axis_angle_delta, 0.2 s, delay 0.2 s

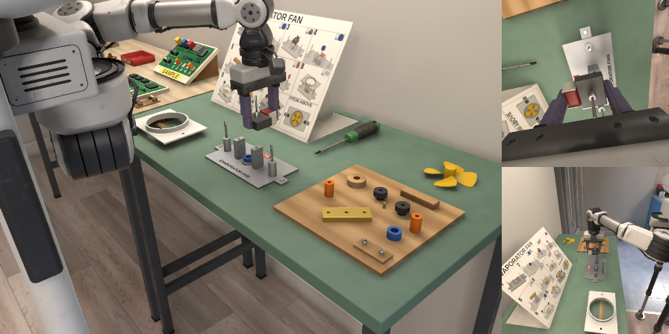R 609 88 107, 1 0 -100, -100 -6 -1, 59. Base. Camera 96 -648 483, 48 73 -48, 82 -57 -6

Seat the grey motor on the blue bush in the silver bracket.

position: -1.2 2.5 -3.5; rotation: 0.83 0.51 -0.24 0.3; gripper: 5.2
base: 0.0 0.0 0.0
